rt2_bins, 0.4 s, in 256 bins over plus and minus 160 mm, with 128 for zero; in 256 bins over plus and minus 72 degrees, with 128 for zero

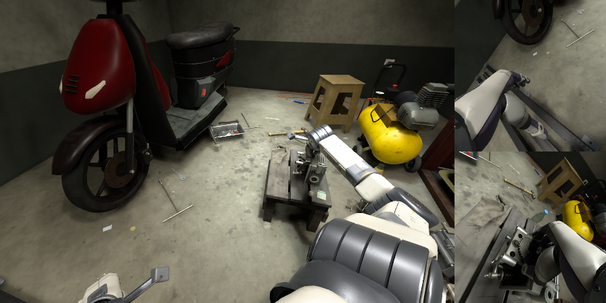R 353 -812 339, -1 -9 -100, 41 -91 8, 4, tips 18 33 106, 19 61 108, 6 43 72, -10 41 62, -22 41 55. L 382 11 347, 0 0 -100, -100 0 0, 96, tips 15 12 123, 21 -106 124, 4 -106 125, -13 -107 122, -28 -104 102. Base. Camera 113 -61 887, 58 -56 -59, -69 -72 0

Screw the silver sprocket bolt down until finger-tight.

0 128 128 128 128 128 128 254 128 130 128 128 123 127 128 128 128 128 128 129 129 127 131 128 128 128 128 128 128 0 128 128 128 128 128 128 128 128 128 128 128 128 128 128 128 128 128 128
